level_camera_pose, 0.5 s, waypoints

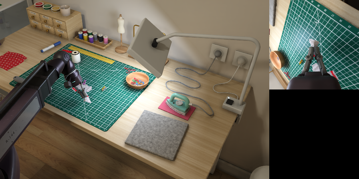R -230 897 1001, 45 85 -28, -89 43 -13, 2. Camera 943, 0 65 76, 100 0 0
R442724500545585472411543487002

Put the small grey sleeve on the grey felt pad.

R482721475553578467426524437000
